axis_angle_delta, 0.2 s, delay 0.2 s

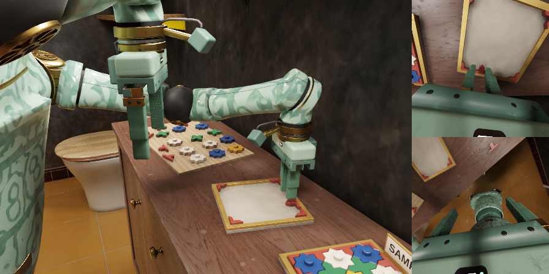R 412 3 1000, 0 0 -100, 0 -100 0, 110. L 657 172 809, -1 2 -100, -20 98 2, 22. Base. Camera 515 -450 1169, -4 93 -36, 100 4 -3

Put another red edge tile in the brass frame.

right position: 0.0 0.0 0.0
left position: -3.0 -7.5 0.8; rotation: 0.00 -0.02 1.00 4.3
base: 0.0 0.0 0.0
